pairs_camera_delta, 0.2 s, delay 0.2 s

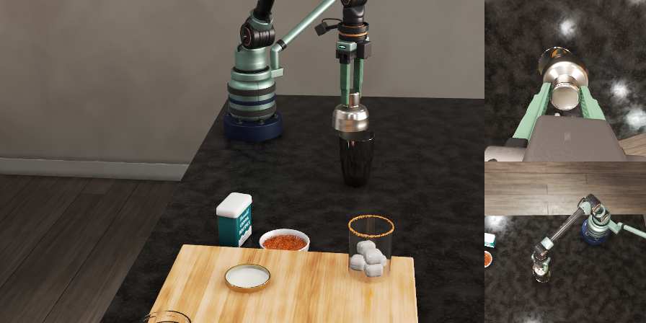R 255 -153 1760, 3 92 40, -64 32 -70, 41. Camera 781, -3 -92 -39

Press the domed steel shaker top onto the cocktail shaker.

position x=+18 y=+12 z=+13 grip=-11
